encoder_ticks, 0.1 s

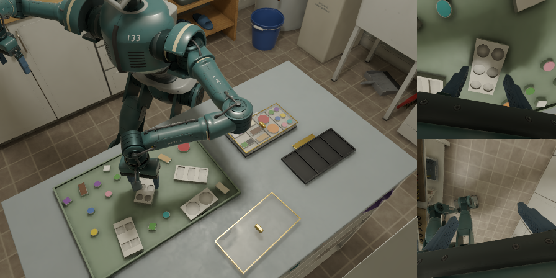R joints 51 83 -24 125 -77 115 -137, 310 -367 170, 0 0 -100, 0 -100 0, 110. L joints 89 59 -90 106 89 -89 67, 446 280 46, 0 0 -100, 35 -94 0, 66. Torso joints 338. Base. Camera 812 702 958, -54 -28 -79, -47 88 0
2627,2989,1778,3473,1169,3355,485,110,3057,2719,1023,3250,3062,1033,2815,66,338,0,0,2048

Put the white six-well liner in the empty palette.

2627,2989,1778,3473,1169,3355,485,110,3046,2719,1020,3245,3054,1043,2810,66,338,0,0,2048
